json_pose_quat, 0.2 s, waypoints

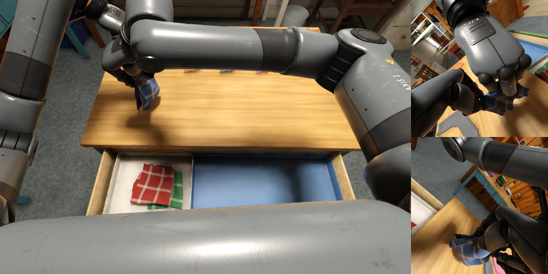R 483 165 279, 20 -4 -98, 14 99 -1, 0, tips 16 36 125, 24 50 125, 6 51 125, -14 43 56. L 557 155 280, 1 0 -100, 6 100 1, 0, tips 16 -35 124, 24 -50 125, 6 -48 125, -14 -43 56. Base. Head -3 63. Camera 113 -4 660, 45 -3 -89, -6 -100 0
{"right": {"position": [0.483, 0.165, 0.279], "rotation": [0.104, 0.071, 0.992, -0.013], "gripper": 0.000, "thumb": [0.016, 0.036, 0.125], "index": [0.024, 0.050, 0.125], "middle": [0.006, 0.051, 0.125], "ring": [-0.014, 0.043, 0.056]}, "left": {"position": [0.557, 0.155, 0.280], "rotation": [0.007, 0.033, 0.999, 0.003], "gripper": 0.000, "thumb": [0.016, -0.035, 0.124], "index": [0.024, -0.050, 0.125], "middle": [0.006, -0.048, 0.125], "ring": [-0.014, -0.043, 0.056]}, "base": [0.000, 0.000, 0.000], "head": [-0.059, 1.098]}

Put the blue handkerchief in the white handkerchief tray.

{"right": {"position": [0.471, 0.160, 0.281], "rotation": [0.073, 0.042, 0.996, 0.002], "thumb": [0.020, 0.064, 0.113], "index": [0.023, 0.036, 0.119], "middle": [0.006, 0.039, 0.118], "ring": [-0.013, 0.043, 0.056]}, "left": {"position": [0.544, 0.152, 0.280], "rotation": [0.006, 0.035, 0.999, 0.002], "thumb": [0.020, -0.063, 0.114], "index": [0.023, -0.036, 0.119], "middle": [0.006, -0.036, 0.118], "ring": [-0.013, -0.042, 0.057]}}
